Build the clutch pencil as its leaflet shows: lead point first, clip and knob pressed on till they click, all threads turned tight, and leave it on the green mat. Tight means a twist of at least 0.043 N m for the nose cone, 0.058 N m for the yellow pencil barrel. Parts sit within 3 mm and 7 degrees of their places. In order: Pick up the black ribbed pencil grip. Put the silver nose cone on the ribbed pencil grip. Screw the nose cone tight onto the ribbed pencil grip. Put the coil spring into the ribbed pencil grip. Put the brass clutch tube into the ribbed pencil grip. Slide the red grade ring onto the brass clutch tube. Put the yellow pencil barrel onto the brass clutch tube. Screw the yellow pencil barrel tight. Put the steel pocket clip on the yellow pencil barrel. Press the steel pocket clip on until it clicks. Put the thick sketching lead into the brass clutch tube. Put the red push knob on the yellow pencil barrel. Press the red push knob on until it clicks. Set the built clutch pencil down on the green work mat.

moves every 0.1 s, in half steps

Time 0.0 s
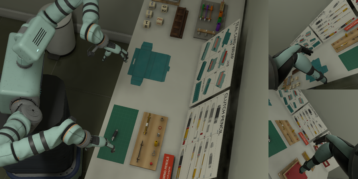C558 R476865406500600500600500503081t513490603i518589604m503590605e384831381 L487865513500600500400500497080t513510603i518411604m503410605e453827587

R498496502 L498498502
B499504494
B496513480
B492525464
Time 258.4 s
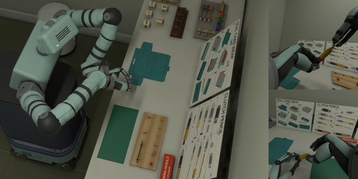C558 R499898503514579559589515458025t513520605i518558605m503558605e425854428 L501916517567538435427549453010t512473604i517451605m504450605e481859573

Rt500499500i500502501
Rt499493501i499510502m500494497
Rt500482501i498520501m501482481
Rt500474499i496525499m502481469
Rt500476498i496521497m502485464
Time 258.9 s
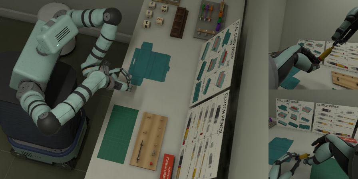C558 R498898503514579559589515458041t512505606i516577607m504542588e425854428 L501916517567538435427549453010t512473604i517451605m504450605e481859573

Rt500484497m501495476
Rm500498490
Rm500500495 Lt505477490
Ri500503499
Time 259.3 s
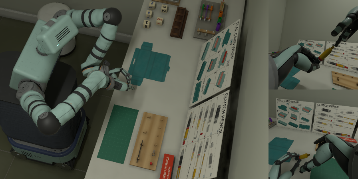C558 R498898503514579559589515458059t512490603i513586605m505536565e425854428 L501916517567538435427549453010t512473604i517451605m504450605e481859573

hold
hold
hold
hold
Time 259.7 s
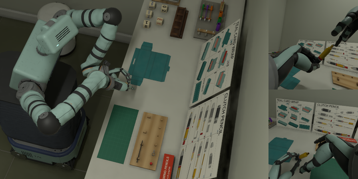C558 R498898503514579559589515458061t512490603i513589604m505537562e425854428 L501916517567538435427549453010t513472604i517450605m504450605e481859573

Rt500502501i500499500
R500500496500506500500t500512502i500494502
R504502486500512500500t501517501i500489501
R507506475502522500500i500488501
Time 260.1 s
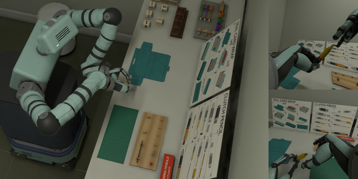C558 R500898500518579559586516452044t513502605i513580606m505537562e425854428 L501916517567538435427549453010t513472604i517450605m504450605e481859573

R513512461504532502500t500510500i500490500 Lt503478491
R518518446504544502500t500511500i500491499 L497494510
R524524432504556500500t500514500i500490499 L496490520
R527528421502560496500t500513500i500490500e507502505 L496484532
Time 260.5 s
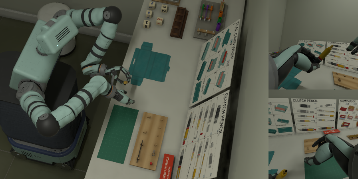C558 R505903487537577552564519425024t513516605i513567605m505537562e424855427 L500915519566538435427549453010t513472604i517450605m504450605e481858574

R532532413499560492500t500509500i500488500 L497482540
R535532407493560489500t500499500i500498500 L496484536
R535534405491558489500t500505499i500493499m500500499 L497488524
R535536405489558489500t500502500i500496500m500500501 L499492512
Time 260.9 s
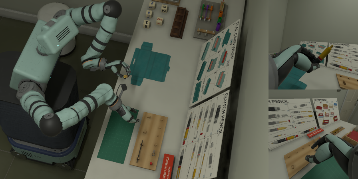C558 R514911465561575527527513405015t513521604i513559605m505537562e427857428 L500912526566538435427549453010t513472604i517450605m504450605e481854581

R537536406487558490500m500500501
R539534408485558492500i499500500
R537534412485556492500t500507499i500494499m500500499 Lt502478491
R528540431487544494500t500501500i500498500m500500499
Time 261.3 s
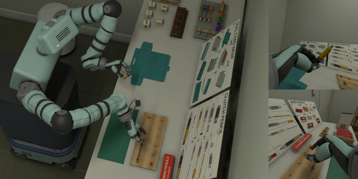C558 R523920444569572493487503401008t513525604i513555605m505537562e437860433 L500912526567538435427549453010t513472604i517450605m504450605e481854581

R518544454490530497500t500504499i501495499
R509546477494516497500t500497500i500501500
R501544494
R498532500
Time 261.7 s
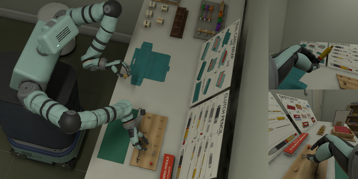C558 R525930439569571484477500403009t513524604i513555605m505536562e444866436 L500912526567538435427549453010t513472604i517450605m504450605e481854581

R498518502
R498506502
R498500502
hold
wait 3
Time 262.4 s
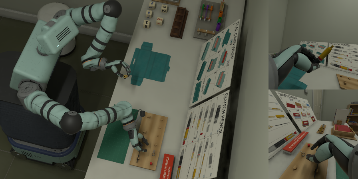C558 R525932439569571484477500403010t513523604i513555605m505536562e445867436 L500912526567538435427549453010t513472604i517450605m504450605e481854581

R498496502500502500500
hold
R500496502500500500500
hold
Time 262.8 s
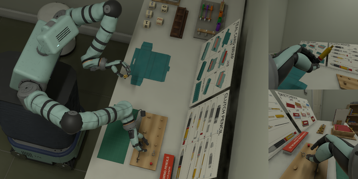C558 R525932439569571483476500403010t513523604i513555605m505536562e445867436 L500912526567538435427549453010t513472604i517450605m504450605e481854581

hold
R502498500
R510502497
R521508496500502500500
R529510495500504500500
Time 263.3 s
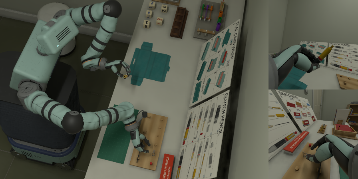C558 R528934438568571483476500403010t513523604i513555605m505536562e447869437 L500912526567538435427549453010t513472604i517450605m504450605e481854581

R527512495
R521512494
R515510496 Lt501478491
R508506499
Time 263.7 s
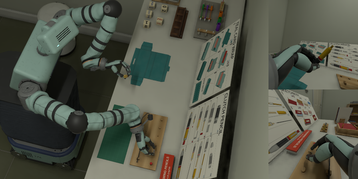C558 R533937437568571482474500403010t513523604i513555605m505536562e450873440 L500912526567538435427549453010t512472604i517450605m504450605e481854581

hold
R500498500
hold
R498496502
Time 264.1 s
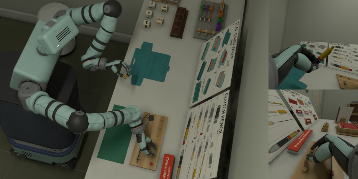C558 R534938437568571482475500403010t513523604i513555605m505536562e451874440 L500912526567538435427549453010t511472604i517450605m504449605e481854581

Rt500502500i500499500
Rt500504500i500497500
hold
Rt500504500i500497500
Rt500503500i500497500 Lt504478491m500508496
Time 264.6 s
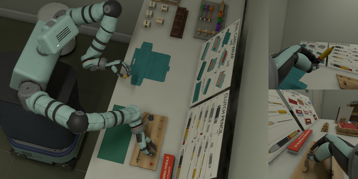C558 R534938437568571482475500403005t513527604i513552605m505536562e451874440 L500912526567538435427549453010t511472604i517450605m504449605e481854581

Rt499503500i500497500
Rt499503500i500497500
Rt499503500i500497500
Rt500504500i500497500
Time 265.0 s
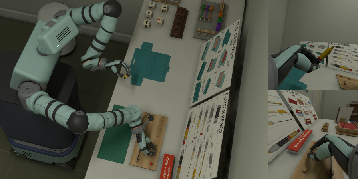C558 R534938437568571482475500403000t512530604i513549605m505536562e451874440 L500912526567538435427549453010t512472604i517450605m503449604e481854581

Ri500496500
Rt500504500
Rt500504500i500496500
Rt500504500i500496500
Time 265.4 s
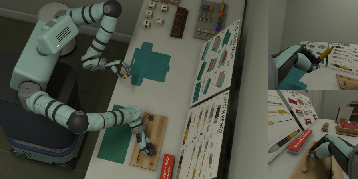C558 R534938437568571482475500403000t513533604i514546605m505536562e451874440 L500912526567538435427549453010t512472604i517450605m503449604e481854581

Rt500502499i500498499
Rt501505497i501494497m500500498
Ri501494497m500500497
Rt501510498i501493498
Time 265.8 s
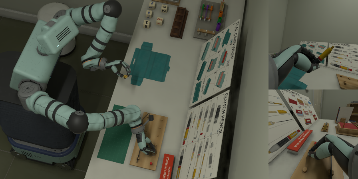C558 R534938437568571482475500403000t513533604i514542605m505537560e451874440 L500912526567538435427549453010t512472604i517450605m503449604e481854581

Ri501495498m500500497
R498490502t501510498
R498482502m500500497
R498470502
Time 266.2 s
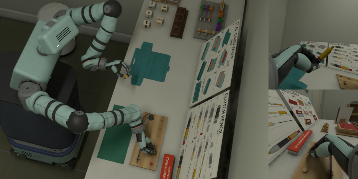C558 R534936437568571482475500403000t513535605i514544606m505537557e450873440 L500912526567538435427549453010t512472604i517450605m503449604e481854581

R496462502
R487462509493492509500i501492497m500501498
R476466517487482521500
R465480526482472532500
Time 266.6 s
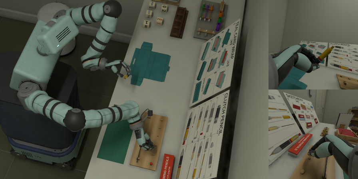C558 R531929439564575483481494402000t513536605i514544606m505537555e448867440 L500912526567538435427549453010t512472604i517450605m503449604e481854581

R456494535477464540500
R451502539475462543500
R451502537475462543500
R453502537475462543500
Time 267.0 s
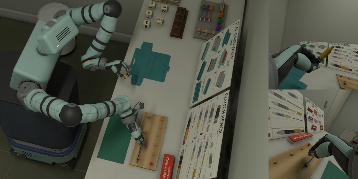C558 R521930446543589483515474404000t513535605i514544606m505538554e444859441 L500912526567537435427549453010t512472604i517450605m503449604e481854581

R453502539475462545500
R451502541475462545500
R451502541477462544500
R453504539477462544500
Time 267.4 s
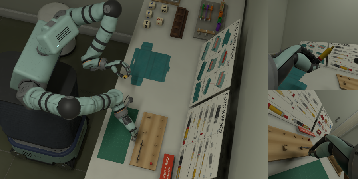C558 R509931454518595474551468420000t513535605i514544606m505538554e443853446 L500912526567537435427549453010t512472604i517450605m503449604e481854581

R451506539475462545500
R451506541475462545500
R451504541477460544500e505490523
R451504541477460544500e506492521
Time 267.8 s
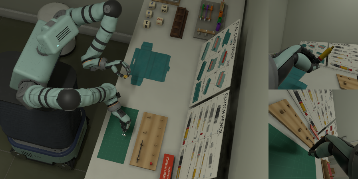C558 R498933462497590457581477446000t512535605i514544606m505538554e443848452 L501912526567537435427549453010t512472604i517450605m503449604e481854581

R451506539475462543500e511498523
R453512537477466542500e516506520
R460516534482470536500e517508524
R475526521487482523500e523514523
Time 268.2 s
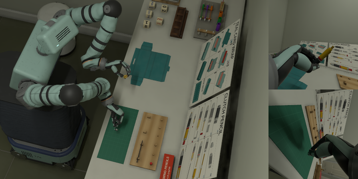C558 R488936469486578440596497473000t512535605i514544606m505538554e445847458 L500912526567538435427549453010t512472604i517450605m503449604e481854581

R489532509
R496526502500498502500
R500516500502500500500
R498506500
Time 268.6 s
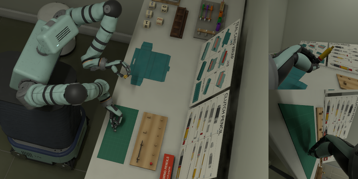C558 R487942470484576437597501476000t512535605i514544606m505538554e449850460 L501912526567538435427549453010t512472604i517450605m503449604e481854581

hold
hold
hold
hold
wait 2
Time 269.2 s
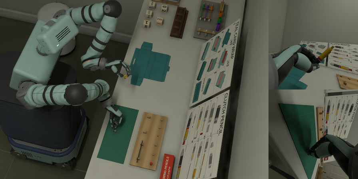C558 R487942470484577438597501476000t512535605i514544606m505538554e449851460 L500912526567538435427549453010t512472604i517450605m503449604e481854581

hold
hold
R500498498
hold
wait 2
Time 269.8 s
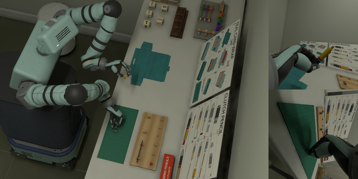C558 R487942470484577438597501476000t512535605i514544606m505538554e449851459 L500912526567538435427549453010t512472604i517450605m503449604e481854581

Rt501504499i501496499
Rt500499500i500499500
Ri500501500
Rt500498500i500501500
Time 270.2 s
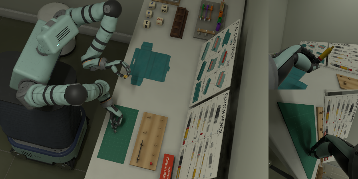C558 R487942470484577438597501476000t512534605i514546606m505538554e449851459 L500912526567537435427549453010t512472604i517450605m503449604e481854581

Rt500498500i500502500
Rt500498500i499506501
Rt500491499i498512499m500499503
Rt501486499i499518498m500500505
